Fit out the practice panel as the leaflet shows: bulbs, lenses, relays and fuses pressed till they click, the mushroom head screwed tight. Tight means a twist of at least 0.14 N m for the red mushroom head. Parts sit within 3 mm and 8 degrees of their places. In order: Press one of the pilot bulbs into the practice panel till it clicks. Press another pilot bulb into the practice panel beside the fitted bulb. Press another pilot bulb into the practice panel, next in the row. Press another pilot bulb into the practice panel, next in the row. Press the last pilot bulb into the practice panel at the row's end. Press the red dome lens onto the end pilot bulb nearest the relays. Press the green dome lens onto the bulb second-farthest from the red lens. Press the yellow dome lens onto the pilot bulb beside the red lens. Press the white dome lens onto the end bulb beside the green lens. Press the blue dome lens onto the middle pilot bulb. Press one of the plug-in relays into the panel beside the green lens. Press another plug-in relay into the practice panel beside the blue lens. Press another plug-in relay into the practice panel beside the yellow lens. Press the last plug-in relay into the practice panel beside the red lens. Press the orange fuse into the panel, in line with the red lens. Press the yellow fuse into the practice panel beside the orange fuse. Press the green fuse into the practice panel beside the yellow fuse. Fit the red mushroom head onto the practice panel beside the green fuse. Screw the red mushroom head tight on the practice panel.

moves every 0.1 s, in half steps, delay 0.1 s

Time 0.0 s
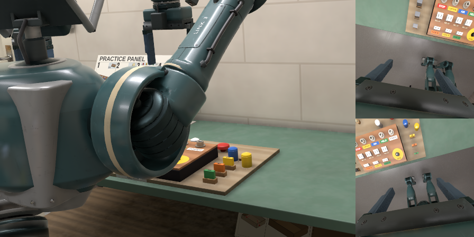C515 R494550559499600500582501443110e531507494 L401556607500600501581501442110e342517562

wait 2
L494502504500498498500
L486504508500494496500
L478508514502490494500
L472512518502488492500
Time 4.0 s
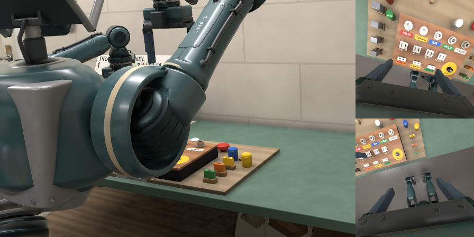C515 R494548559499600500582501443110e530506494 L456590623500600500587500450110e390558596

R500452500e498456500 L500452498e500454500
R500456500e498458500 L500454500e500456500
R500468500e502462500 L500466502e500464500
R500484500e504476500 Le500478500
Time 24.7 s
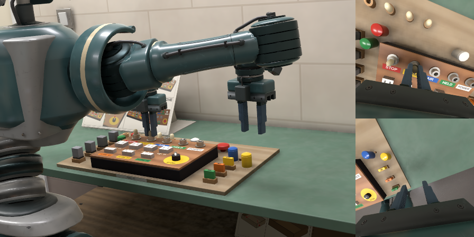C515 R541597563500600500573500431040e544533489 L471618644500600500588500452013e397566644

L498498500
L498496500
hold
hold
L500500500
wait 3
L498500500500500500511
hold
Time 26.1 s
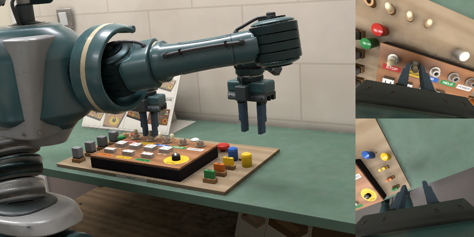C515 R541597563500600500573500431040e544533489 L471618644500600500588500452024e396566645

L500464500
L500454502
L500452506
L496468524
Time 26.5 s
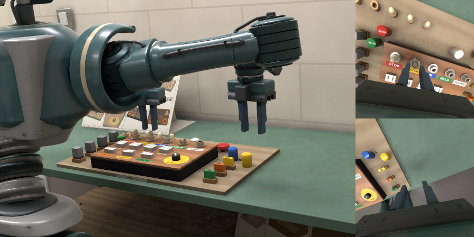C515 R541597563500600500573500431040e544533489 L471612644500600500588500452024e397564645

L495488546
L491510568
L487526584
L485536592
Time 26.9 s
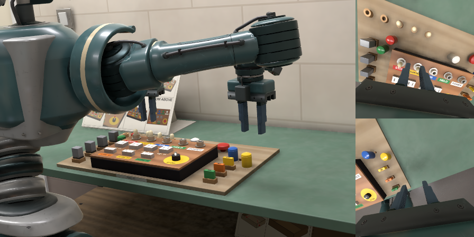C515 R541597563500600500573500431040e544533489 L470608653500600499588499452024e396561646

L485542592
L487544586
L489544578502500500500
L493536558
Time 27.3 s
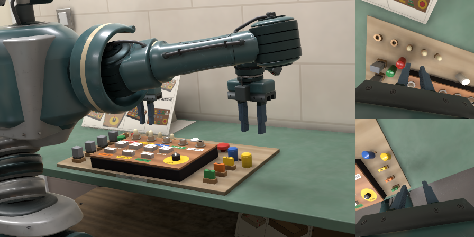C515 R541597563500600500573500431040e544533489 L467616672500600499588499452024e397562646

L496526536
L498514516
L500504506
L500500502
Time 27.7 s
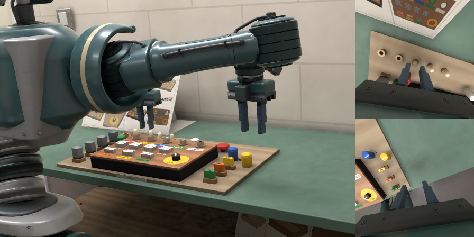C515 R541597563500600500573500431040e544533489 L466622681500600499588499453024e401563644

hold
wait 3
L502510498
L504522498
L502528498
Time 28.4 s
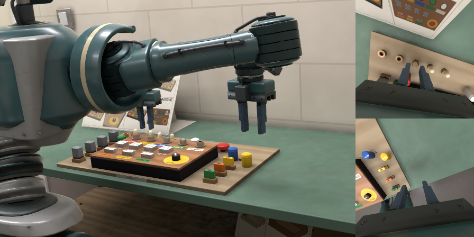C515 R541597563500600500573500431040e544533489 L466623681500600500588499453024e401563644

L500526498
L500520500
L502512500
hold
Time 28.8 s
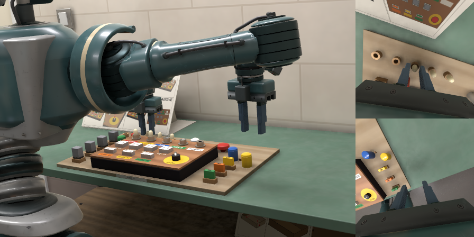C515 R541597563500600500573500431040e544533489 L466628681500600500588499453024e402565643

L500500500
L500498500500500500496
hold
L500500500500500500496
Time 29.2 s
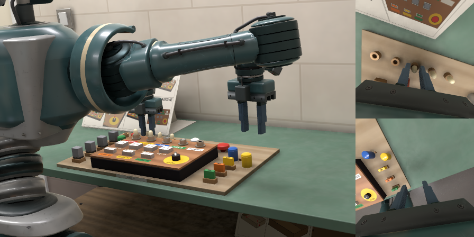C515 R541597563500600500573500431040e544533489 L466629681500600500588500453021e402566643

L500500500500500500496
L500500500500500500496
L500500500500500500496
L500500500500500500496
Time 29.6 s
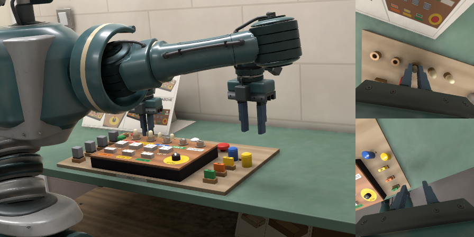C515 R541597563500600500573500431040e544533489 L466629681500600500588500453014e402566643

hold
L500498500
L500482500
L500464500500500500506e492478510
L502444492
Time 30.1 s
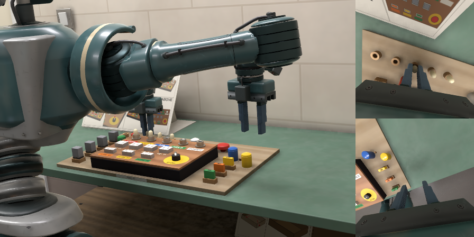C515 R541597563500600500573500431040e544533489 L466627681500600500588500453013e402565643

L508436480
L517438454
L527450432
L533468414
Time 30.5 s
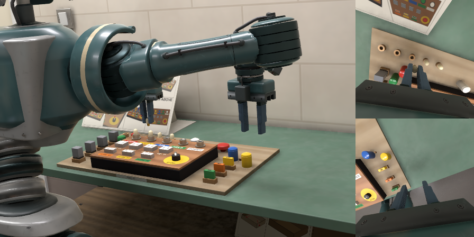C515 R541597563500600500573500431040e544533489 L468615676501600500588499452013e399560645

L539484403
L539496401
L539502399e526506488
L537508401
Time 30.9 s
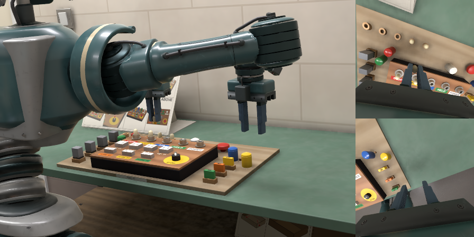C515 R541597563500600500573500431040e544533489 L476610656500600500588500453013e402561644

L535512410
L527514434
L517514458
L508508480
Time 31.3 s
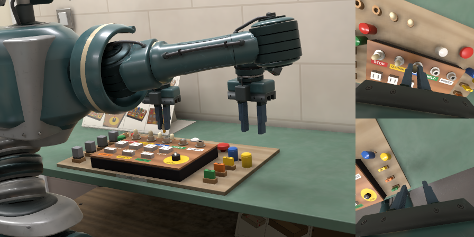C515 R541597563500600500573500431040e544533489 L483612638500600500588500453013e408563641

L502504492
hold
hold
hold
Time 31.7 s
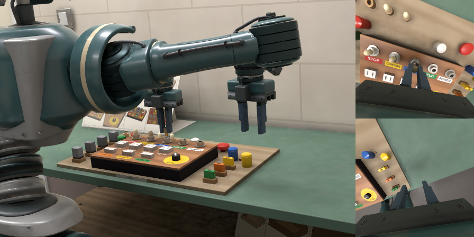C515 R541597563500600500573500431040e544533489 L484613635500600500588500452013e409564640

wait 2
L500502502
L500506502
L500508502
L500510500
L500512500
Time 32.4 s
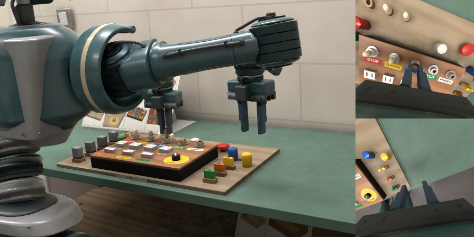C515 R541597563500600500573500431040e544533489 L484615635500600500588500453013e409565640

L500512500
L500512500
L500514500
L500512500
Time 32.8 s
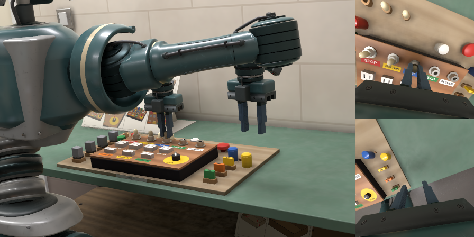C515 R541597563500600500573500431040e544533489 L484617635500600500588500452013e409566639

L500514500
L500520500
L500524500
L500526500
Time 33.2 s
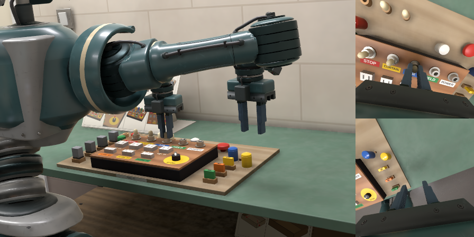C515 R541597563500600500573500431040e544533489 L484618635500600500588500453013e409566639

L500530500
L502502502
hold
hold
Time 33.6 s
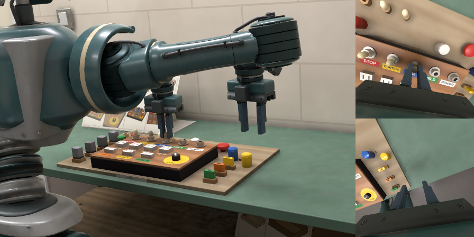C515 R541597563500600500573500431040e544533489 L484618635500600499588500452013e409566639

hold
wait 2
L502500500
L502496500
hold
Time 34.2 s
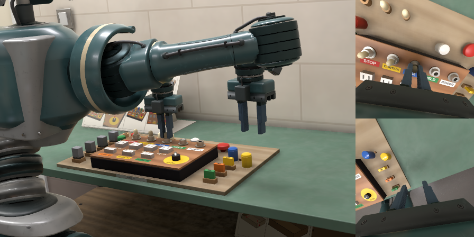C515 R541597563500600500573500431040e544533489 L484618635500600499588500452013e409567639

hold
L500500500
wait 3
L500500500500500500512
hold
hold
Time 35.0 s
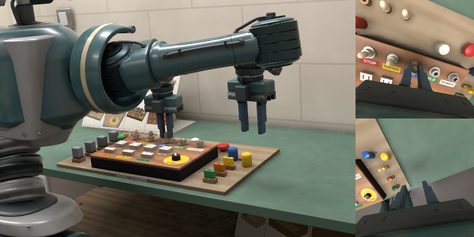C515 R541597563500600500573500431040e544533489 L484618635500600500588500453020e409567639

hold
L500498500
L500484500
L500466500
L500452502
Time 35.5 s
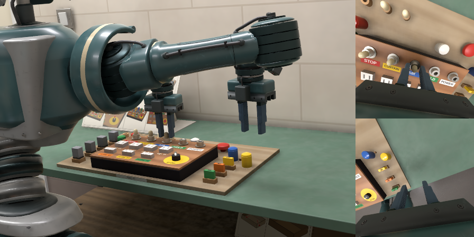C515 R541597563500600500573500431040e544533489 L484616635500600500588500453025e409566639

L500444502
L496462516
L493492538
L489518564
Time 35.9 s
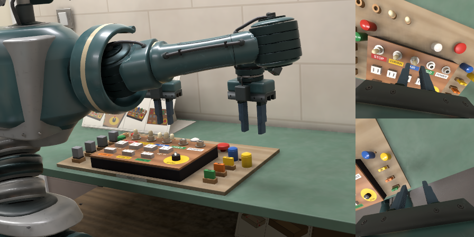C515 R541597563500600500573500431040e544533489 L484606637500600500588500452025e409562641

L485530584
L481538594
L481540596
L481542592
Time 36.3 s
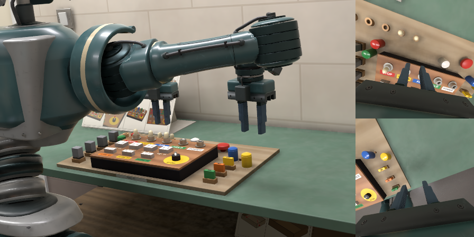C515 R541597563500600500573500431040e544533489 L481612653500600499588500452025e407562642

L483542586
L487534568
L493524544
L498514522
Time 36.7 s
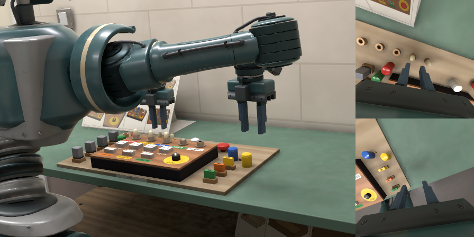C515 R541597563500600500573500431040e544533489 L477620670500600499588499453025e409563641

L500506510
hold
hold
L500500500
hold
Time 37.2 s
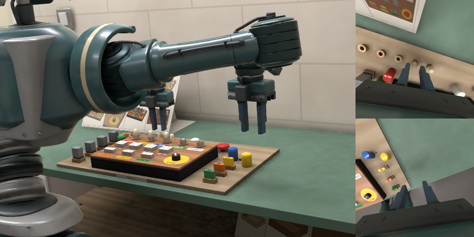C515 R541597563500600500573500431040e544533489 L476622674500600499588499453025e410563640

hold
L500510498
L500522498
L500528498
L500526500
L500518500
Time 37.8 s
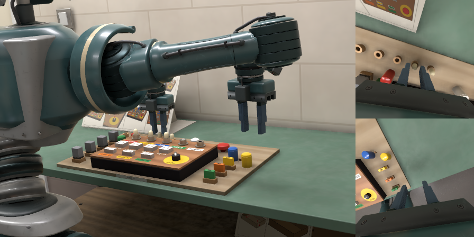C515 R541597563500600500573500431040e544533489 L476626674500600499588499453025e410564639

L500510498
hold
hold
hold
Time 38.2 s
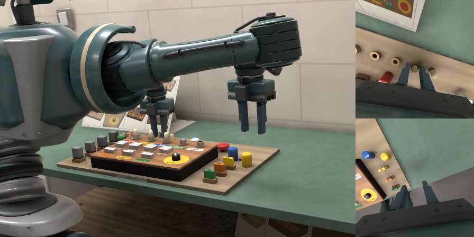C515 R541597563500600500573500431040e544533489 L476629674500600499588499453025e411566639

L500500502500500500496
hold
L500500500500500500496
hold
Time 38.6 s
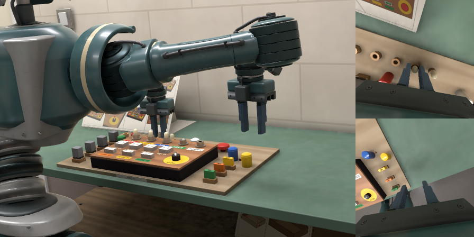C515 R541597563500600500573500431040e544533489 L476629674500600499588499453017e411566638

L500500500500500500496
hold
L500500500500500500496
hold
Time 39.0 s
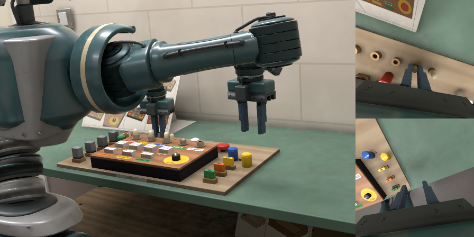C515 R541597563500600500573500431040e544533489 L476629674500600499588499453013e411566639

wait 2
L500492500
L500476500
L500462500e490480510
L500456498e492474512
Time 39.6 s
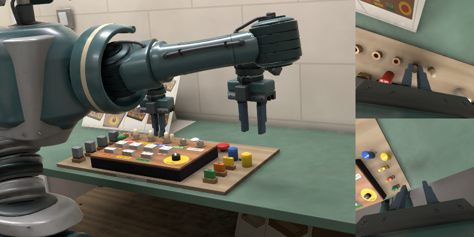C515 R541597563500600500573500431040e544533489 L476626674500600499588499453013e410565639

L506456486
L514464466
L523472446
L531474426
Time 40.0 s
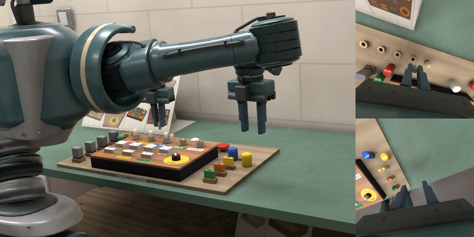C515 R541597563500600500573500431040e544533489 L478618670500600500588499453013e409561641

L537478411
L539482407
L541486407
L539490409
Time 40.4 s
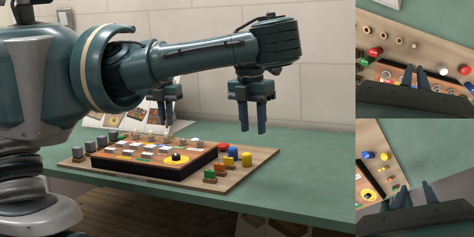C515 R541597563500600500573500431040e544533489 L485613653500600500588500453013e412561639

L537496411e532500480
L537502413
L531506428
L519510452
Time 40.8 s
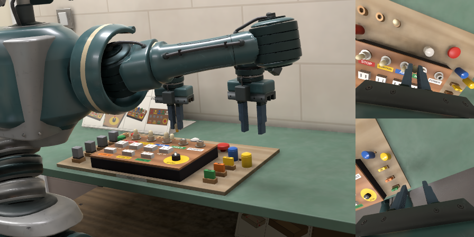C515 R541597563500600500573500431040e544534489 L493612634500600500588500453013e419562635

L510510474
L504506490
L502502496
hold
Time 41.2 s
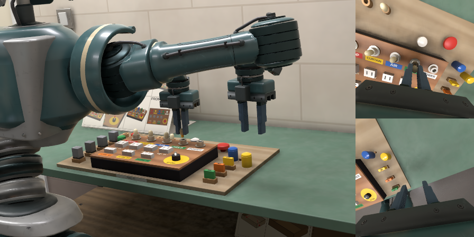C515 R541597563500600500573500431040e544534489 L496613627500600499588500453013e422563632

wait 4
L500502500
L500504502
L500508502
L500512500
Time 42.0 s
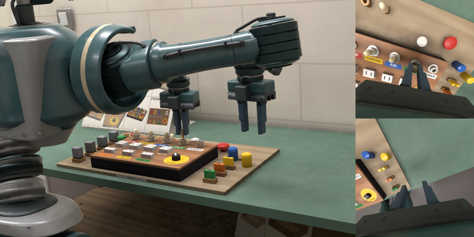C515 R541597563500600500573500431040e544534489 L496614627500600499588500453013e422564632

L500512500
L500512500
L500512500
L500512500
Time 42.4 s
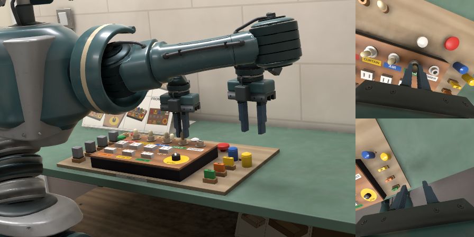C515 R541597563500600500573500431040e544534489 L496616627500600499588500453013e422565631

L500512500
L500514500
L500518500
L500524500
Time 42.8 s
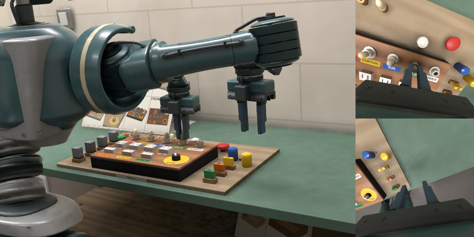C515 R541597563500600500573500431040e544533489 L496617627500600500588500452013e422565631

L500526500
L500530500
L500502500
hold
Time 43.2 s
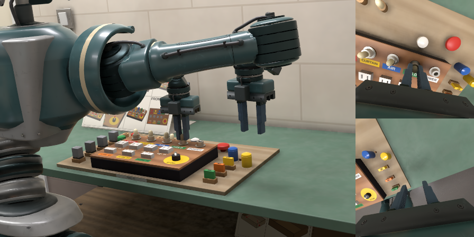C515 R541597563501600500573500431040e544533489 L496618627500600500588500452013e422566631

hold
hold
hold
hold
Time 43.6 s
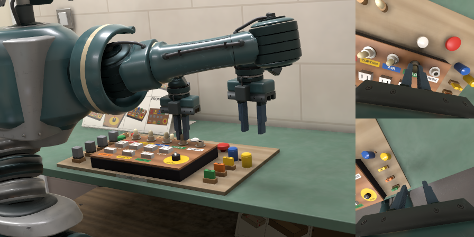C515 R541597563500600500573500431040e544534489 L496618627500600499588500452013e422566631

L500500500
L500496500
hold
hold
L500496500500500500512
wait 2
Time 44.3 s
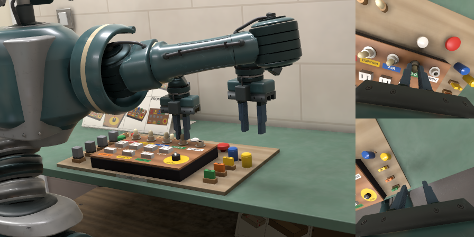C515 R541597563500600500573500431040e544534489 L496617627500600499588500453022e422566631

hold
L500498500
L500484500
L500464500
L500450500
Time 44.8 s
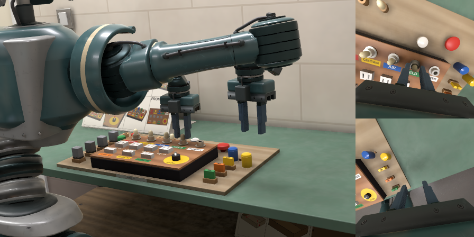C515 R541597563500600500573500431040e544534489 L496616627500600499588500453025e422565631

L500446504
L494470522
L489498546502500500500
L483522574
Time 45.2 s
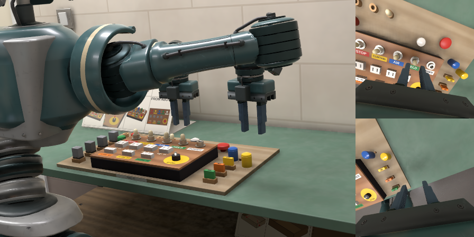C515 R541597563500600500573500431040e544534489 L496606629500600500588500452025e422561633

L479532590504500498500
L477538596
L475540598504500498500
L477542594504500498500
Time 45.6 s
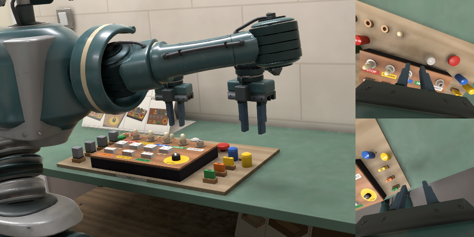C515 R541597563500600500573500431040e544534489 L492612646501600501588500452025e417562636

L479540586504500498500
L485532566
L491522542
L496512520
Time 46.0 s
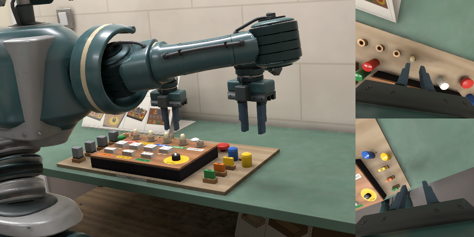C515 R541597563500600500573500431040e544534489 L487620663502600503588500453025e416563636

hold
hold
L500500500
hold
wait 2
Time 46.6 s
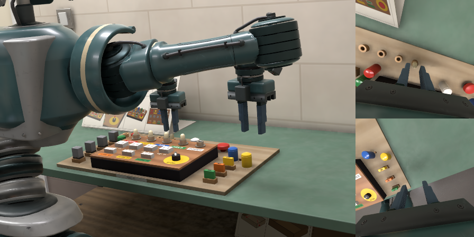C515 R541597563500600500573500431040e544534489 L487622667502600504588500453025e417563636

L500510500
L500520500
L500528500
L500526500
L500518500
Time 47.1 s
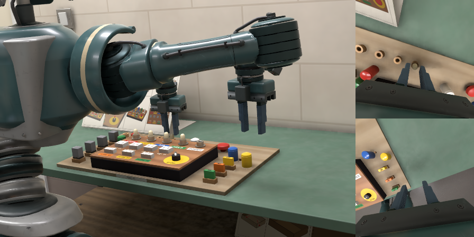C515 R541597563500600500573500431040e544534489 L487626667502600503588500453025e417565635

L502510500
L502504500
hold
hold
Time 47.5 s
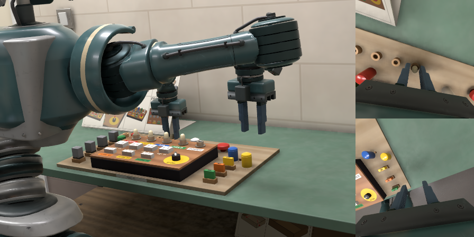C515 R541597563500600500573500431040e544534489 L487629667502600504588500453025e418566634

L500500500500500498496
Le496494506
L500500500500500500496
hold
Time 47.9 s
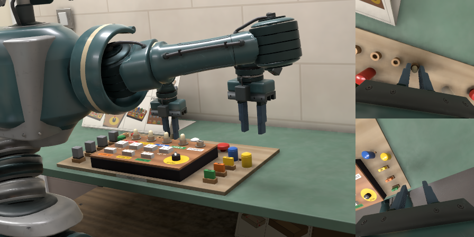C515 R541597563500600500573500431040e544534489 L487629667503600503588499453021e417565635

L500500500500500500496
hold
L498500500500500500496
hold
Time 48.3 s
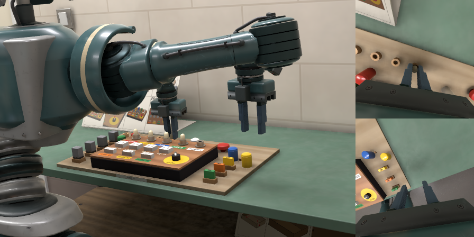C515 R541597563500600500573500431040e544533489 L487629667503600504588499453014e418565635

hold
hold
L500492500
L500476500500500500506
L502458500
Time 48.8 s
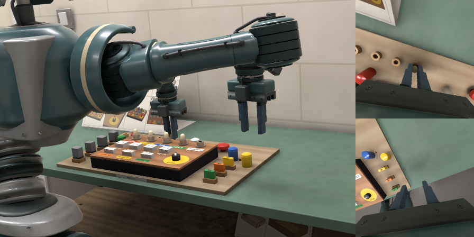C515 R541597563500600500573500431040e544533489 L487629667503600504588499453013e417565635

L502446498
L508444482
L515452462
L527462440
